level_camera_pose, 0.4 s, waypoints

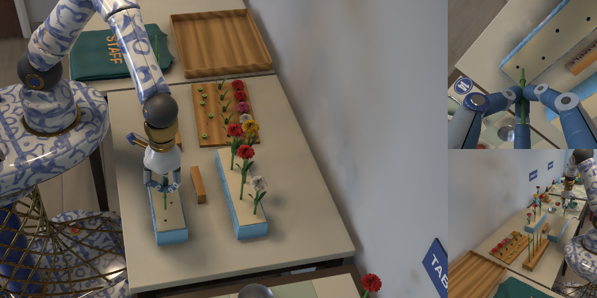R -101 1040 875, 0 100 1, 88 0 48, 1, tips 0 -8 146, 8 4 146, -7 4 146. Base. Camera 1225, 3 72 70, 100 -4 0
R475760469500600501588500548001t500500500i500500500m500500500 B500500500

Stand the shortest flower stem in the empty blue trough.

R475765465500600500589500546001t500512493i485491490m515491490
